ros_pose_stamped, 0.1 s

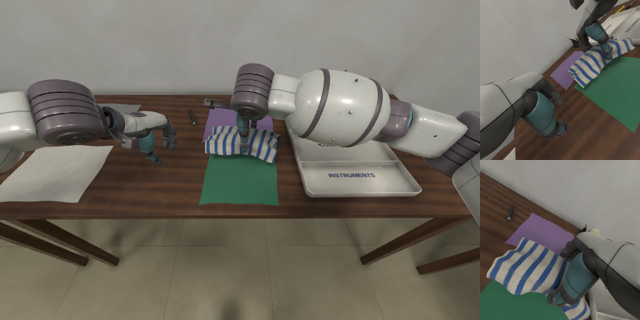R 704 -22 909, 0 1 -100, 99 -17 0, 80, tips 21 5 153, 30 107 154, 6 106 154. L 609 226 933, 9 0 -100, -95 31 -8, 40, tips 21 -28 153, 30 -88 155, 6 -88 155. Base. Head 0 49. Camera 233 1 1323, 66 0 -75, 0 -100 0
right_pose: {position: {x: 0.7039, y: -0.0223, z: 0.9091}, orientation: {x: -0.764, y: -0.646, z: -0.001, w: 0.003}}
right_gripper: {position: 0.0804}
right_thumb: {thumb_x: 0.0214, thumb_y: 0.0055, thumb_z: 0.1531}
right_index: {index_x: 0.0298, index_y: 0.1066, index_z: 0.1545}
right_middle: {middle_x: 0.0059, middle_y: 0.1060, middle_z: 0.1544}
left_pose: {position: {x: 0.6089, y: 0.2260, z: 0.9334}, orientation: {x: -0.588, y: 0.808, z: -0.025, w: 0.035}}
left_gripper: {position: 0.0400}
left_thumb: {thumb_x: 0.0214, thumb_y: -0.0276, thumb_z: 0.1532}
left_index: {index_x: 0.0298, index_y: -0.0880, index_z: 0.1545}
left_middle: {middle_x: 0.0060, middle_y: -0.0881, middle_z: 0.1546}
base: {forward: 0.0000, left: 0.0000, turn_left: 0.000}
head: {pan: 0.003, tilt: 0.849}

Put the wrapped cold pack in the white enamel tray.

right_pose: {position: {x: 0.7038, y: -0.0227, z: 0.9100}, orientation: {x: -0.764, y: -0.646, z: -0.002, w: 0.003}}
right_gripper: {position: 0.0658}
right_thumb: {thumb_x: 0.0225, thumb_y: 0.0251, thumb_z: 0.1531}
right_index: {index_x: 0.0297, index_y: 0.0943, index_z: 0.1539}
right_middle: {middle_x: 0.0060, middle_y: 0.0983, middle_z: 0.1536}
left_pose: {position: {x: 0.6088, y: 0.2256, z: 0.9336}, orientation: {x: -0.588, y: 0.807, z: -0.024, w: 0.036}}
left_thumb: {thumb_x: 0.0218, thumb_y: -0.0282, thumb_z: 0.1532}
left_index: {index_x: 0.0298, index_y: -0.0877, index_z: 0.1545}
left_middle: {middle_x: 0.0055, middle_y: -0.0879, middle_z: 0.1546}
base: {forward: 0.0018, left: -0.0084, turn_left: 0.000}
head: {pan: 0.004, tilt: 0.848}
